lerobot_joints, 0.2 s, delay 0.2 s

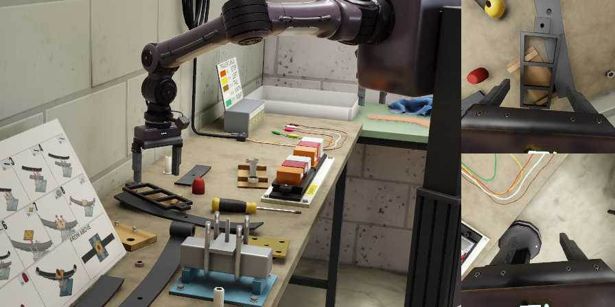R joints 100 77 -105 115 -84 -1 -40, 393 -356 168, 0 0 -100, -23 -97 0, 79. L joints 103 83 -127 86 -66 3 90, 392 535 77, 0 0 -100, 7 100 0, 103. Torso joints 824. Base. Camera -994 1698 609, 68 -69 -25, -71 -71 5
{"right_j1.pos": 99.9, "right_j2.pos": 77.5, "right_j3.pos": -105.5, "right_j4.pos": 115.3, "right_j5.pos": -84.0, "right_j6.pos": -0.6, "right_j7.pos": -39.5, "right_grip.pos": 71, "left_j1.pos": 103.3, "left_j2.pos": 82.6, "left_j3.pos": -126.9, "left_j4.pos": 86.4, "left_j5.pos": -66.3, "left_j6.pos": 2.9, "left_j7.pos": 89.8, "left_grip.pos": 93, "t1.pos": 823.6, "forward.pos": 0.0, "left.pos": 0.0, "turn_left.pos": 0.0}

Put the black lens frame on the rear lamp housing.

{"right_j1.pos": 99.9, "right_j2.pos": 77.5, "right_j3.pos": -105.5, "right_j4.pos": 115.3, "right_j5.pos": -84.0, "right_j6.pos": -0.6, "right_j7.pos": -39.5, "right_grip.pos": 71, "left_j1.pos": 102.0, "left_j2.pos": 82.1, "left_j3.pos": -127.2, "left_j4.pos": 86.0, "left_j5.pos": -64.7, "left_j6.pos": 3.1, "left_j7.pos": 90.0, "left_grip.pos": 93, "t1.pos": 823.5, "forward.pos": 0.0, "left.pos": 0.2, "turn_left.pos": 0.0}
